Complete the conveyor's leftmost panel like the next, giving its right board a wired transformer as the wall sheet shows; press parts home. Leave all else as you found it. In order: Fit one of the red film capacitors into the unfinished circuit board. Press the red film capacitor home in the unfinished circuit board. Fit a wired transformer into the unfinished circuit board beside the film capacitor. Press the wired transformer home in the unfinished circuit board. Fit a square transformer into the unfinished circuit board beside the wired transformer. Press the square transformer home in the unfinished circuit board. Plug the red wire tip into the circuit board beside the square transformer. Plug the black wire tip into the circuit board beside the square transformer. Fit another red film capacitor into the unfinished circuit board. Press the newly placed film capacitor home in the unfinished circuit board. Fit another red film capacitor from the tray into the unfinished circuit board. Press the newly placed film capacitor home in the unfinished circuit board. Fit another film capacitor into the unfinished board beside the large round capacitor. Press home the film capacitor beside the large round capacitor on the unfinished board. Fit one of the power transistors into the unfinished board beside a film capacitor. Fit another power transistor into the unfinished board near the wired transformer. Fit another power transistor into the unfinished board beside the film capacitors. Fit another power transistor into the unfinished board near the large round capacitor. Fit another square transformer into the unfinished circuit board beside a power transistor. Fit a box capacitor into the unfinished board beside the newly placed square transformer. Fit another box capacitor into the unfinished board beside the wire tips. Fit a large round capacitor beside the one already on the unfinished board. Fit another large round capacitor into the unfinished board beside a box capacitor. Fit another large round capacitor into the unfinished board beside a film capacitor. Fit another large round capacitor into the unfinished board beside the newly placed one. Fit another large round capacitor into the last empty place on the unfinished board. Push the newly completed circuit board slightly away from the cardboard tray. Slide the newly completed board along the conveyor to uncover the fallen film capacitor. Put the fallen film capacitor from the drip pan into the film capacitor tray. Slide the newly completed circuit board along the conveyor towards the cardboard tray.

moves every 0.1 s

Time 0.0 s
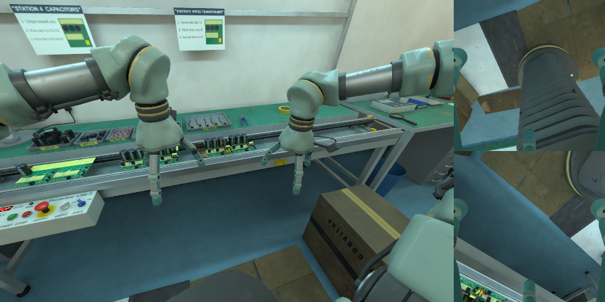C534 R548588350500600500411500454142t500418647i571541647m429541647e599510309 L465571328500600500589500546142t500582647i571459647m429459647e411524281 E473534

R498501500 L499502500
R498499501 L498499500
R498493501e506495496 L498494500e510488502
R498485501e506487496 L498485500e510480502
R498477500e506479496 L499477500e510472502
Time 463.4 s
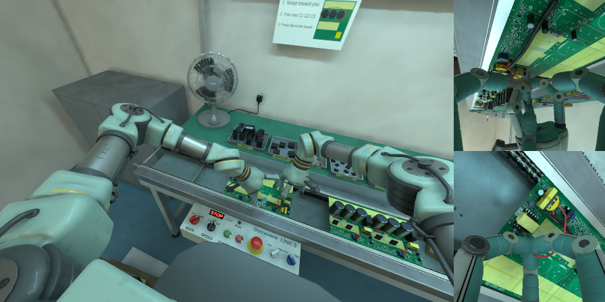C543 R563648342482596477403487519000t500497634i505505634m495505634e599565290 L543637340567574506455534583054t500536637i530482637m470482637e447563336 E522542

hold
hold
R502502497
hold
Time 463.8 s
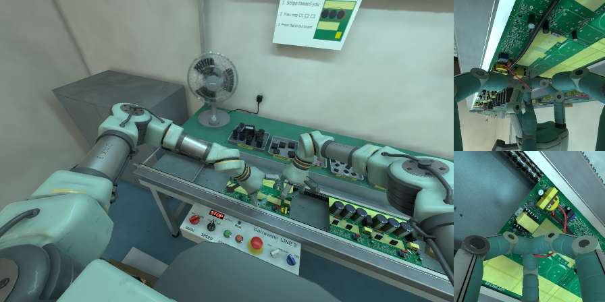C543 R563648342482596477403487519000t500497634i505505634m495505634e599565290 L543637340566574506455534583054t500536637i530482637m470482637e447563336 E522542

R501503497
hold
hold
hold
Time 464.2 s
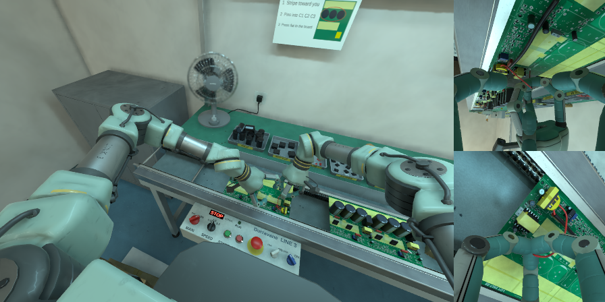C543 R563648342482596477403487519000t500497634i505505634m495505634e599565290 L543637340566574506455534583054t500536637i530482637m470482637e448563336 E522542

R501502496
hold
hold
R501502497
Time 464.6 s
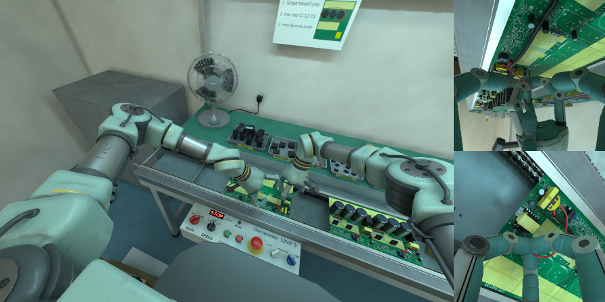C543 R563648342482596477403487519000t500497634i505505634m495505634e599566290 L543637340566574506455534583054t500536637i530482637m470482637e447563336 E522542

hold
hold
R502502496
hold
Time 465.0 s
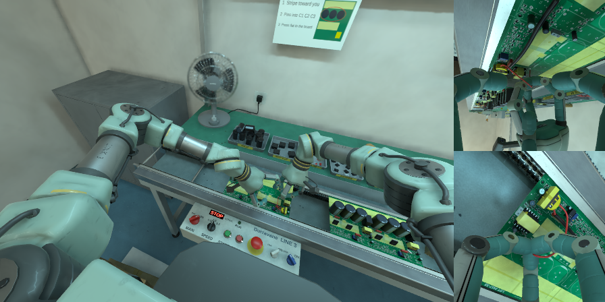C543 R563649342482596477403487519000t500497634i505505634m495505634e599566290 L543637340566574506455534583054t500536637i530482637m470482637e447563336 E522542

hold
hold
hold
R501502496
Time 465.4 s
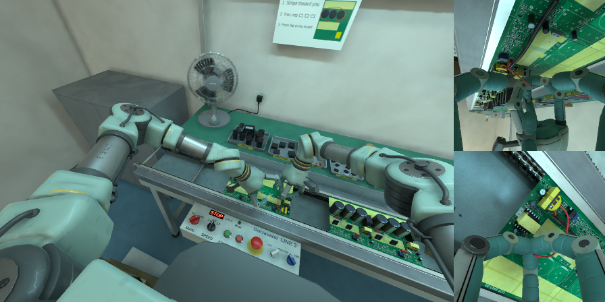C543 R563649342482596477403487519000t500497634i505505634m495505634e599566290 L543637340566574506455534583054t500536637i530482637m470482637e447563336 E522542

hold
hold
R502502497
hold
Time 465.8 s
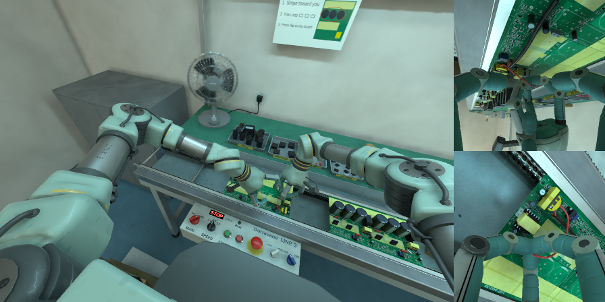C543 R563649342482596477403487519000t500497634i505505634m495505634e599566290 L543637340566574506455534583054t500536637i530482637m470482637e447563336 E522542

hold
R501502496
hold
hold
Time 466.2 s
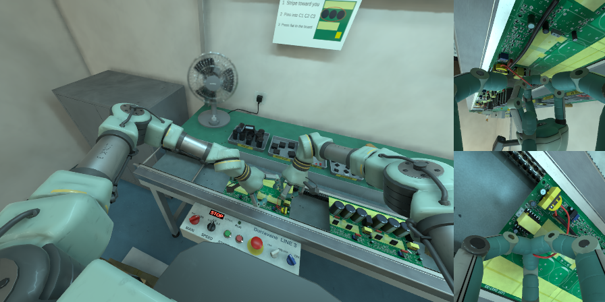C543 R563649342482596477403487519000t500497634i505505634m495505634e599566290 L543637340566574506455534583054t500536637i530482637m470482637e447563336 E522542

hold
R501500496
hold
R501499497
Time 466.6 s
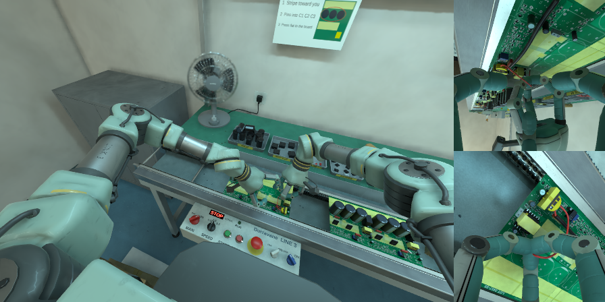C543 R563649342482596477403487519000t500497634i505505634m495505634e599566290 L543637340566574506455534583054t500536637i530482637m470482637e448563336 E522542

hold
hold
hold
R502500497
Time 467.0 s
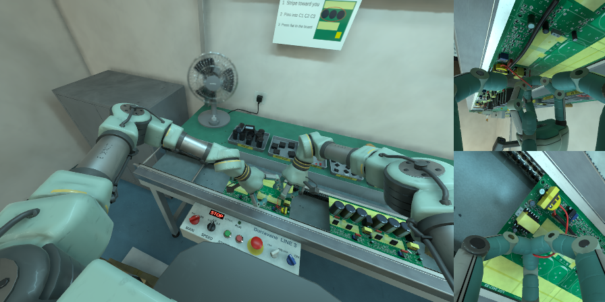C543 R563649342482596477403487519000t500497634i505505634m495505634e599566290 L543637340566574506455534583054t500536637i530482637m470482637e448563336 E522542

hold
hold
R501501497
hold
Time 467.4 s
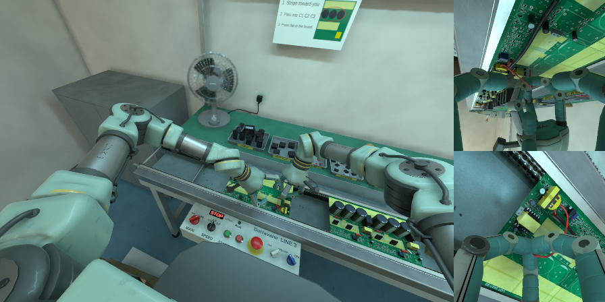C543 R563648342482596477403487519000t500497634i505505634m495505634e599566290 L543637340566574506455534583054t500536637i530482637m470482637e447563336 E522542

R501502497
hold
hold
R502502495
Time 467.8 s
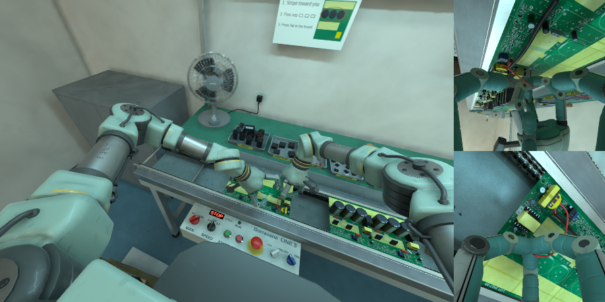C543 R563649343482596477403487519000t500497634i505505634m495505634e598566290 L543637340566574506455534583054t500536637i530482637m470482637e447563336 E522542

hold
hold
hold
hold
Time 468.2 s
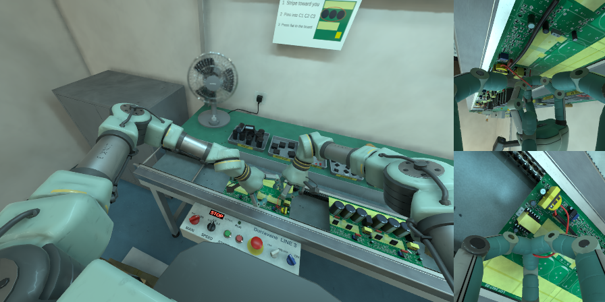C543 R563649342482596477403487519000t500497634i505505634m495505634e599566290 L543637340566574506455534583054t500536637i530482637m470482637e447563336 E522542

R501501497
R500500497
hold
R501501496
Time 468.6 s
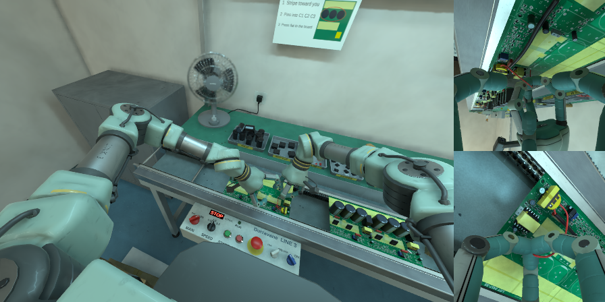C543 R563649342482596477403487519000t500497634i505505634m495505634e599566290 L543637340566574506455534583054t500536637i530482637m470482637e447563336 E522542

R502501495
R502501494
hold
hold
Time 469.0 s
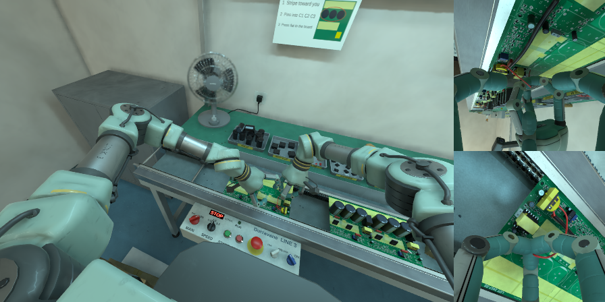C543 R563649342482596477403487519000t500497634i505505634m495505634e599566290 L543637340566574506455534583054t500536637i530482637m470482637e447563336 E522542

R502501497
R502501498
R501501499
hold
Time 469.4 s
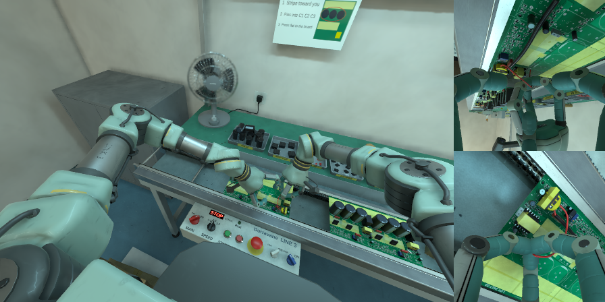C543 R563649342482596477403487519000t500497634i505505634m495505634e599566290 L543637340566574506455534583054t500536637i530482637m470482637e447563336 E522542

hold
hold
hold
R502501495
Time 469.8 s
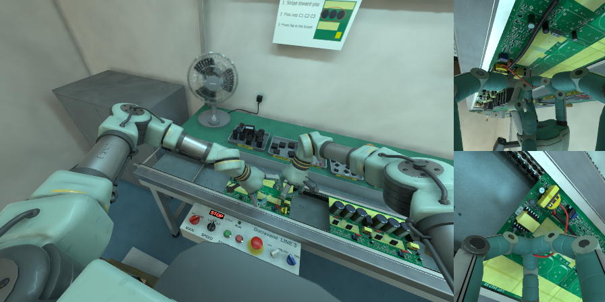C543 R563649343482596477403487519000t500497634i505505634m495505634e598566290 L543637340566574506455534583054t500536637i530482637m470482637e447563336 E522542

hold
R502501495
R502501495
hold
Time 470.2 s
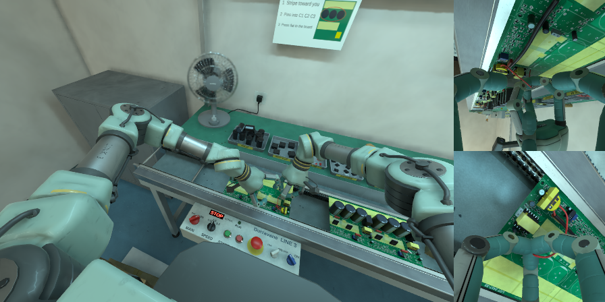C543 R563649342482596477403487519000t500497634i505505634m495505634e599566290 L543637340566574506455534583054t500536637i530482637m470482637e447563336 E522542

R502501497
R501501498
R501501499
hold
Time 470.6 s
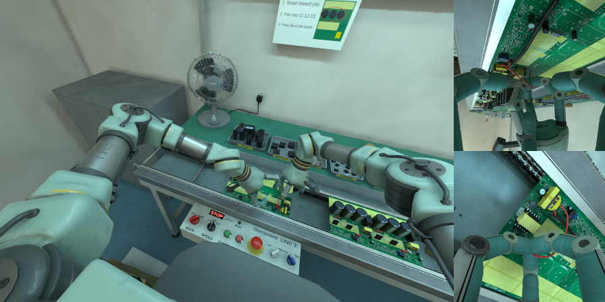C543 R563648342482596477403487519000t500497634i505505634m495505634e599566290 L543637340566574506455534583054t500536637i530482637m470482637e447563336 E522542

hold
hold
hold
R502502495
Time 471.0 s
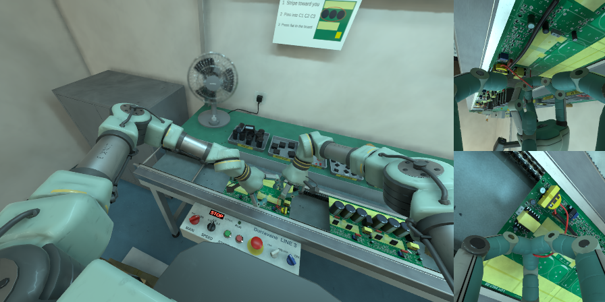C543 R563648343482596477403487519000t500497634i505505634m495505634e599566290 L543637340566574506455534583054t500536637i530482637m470482637e447563336 E522542

hold
R502501494
hold
hold
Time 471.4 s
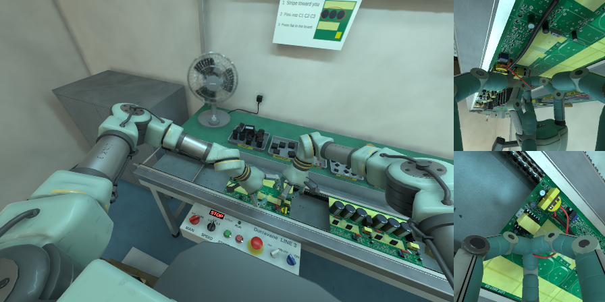C543 R563649342482596477403487519000t500497634i505505634m495505634e599566290 L543637340566574506455534583054t500536637i530482637m470482637e447563336 E522542

R502501497
R501501498
R501501499
hold
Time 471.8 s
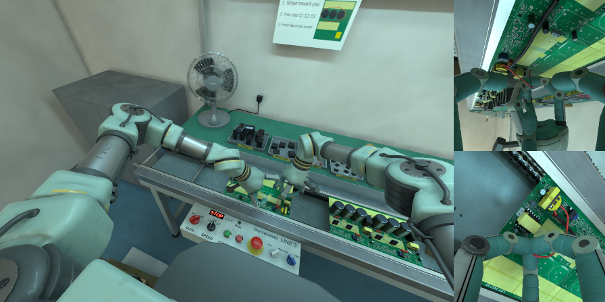C543 R563648342482596477403487519000t500497634i505505634m495505634e599566290 L543637340566574506455534583054t500536637i530482637m470482637e447563336 E522542

hold
hold
hold
R502501495
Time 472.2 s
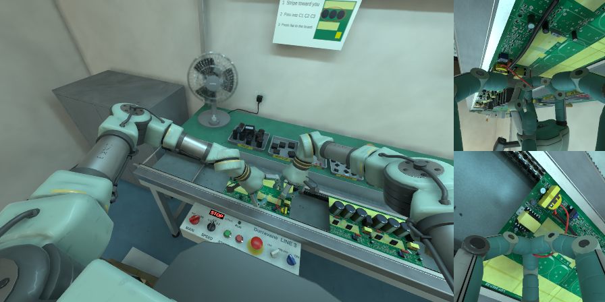C543 R563648343482596477403487519000t500497634i505505634m495505634e599566290 L543637340566574506455534583054t500536637i530482637m470482637e447563336 E522542

hold
R502501495
hold
hold
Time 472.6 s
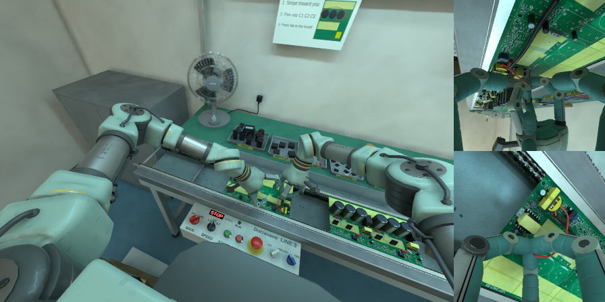C543 R563649342482596477403487519000t500497634i505505634m495505634e599566290 L543637340566574506455534583054t500536637i530482637m470482637e447563336 E522542

hold
R502501497
R502501498
R501502498
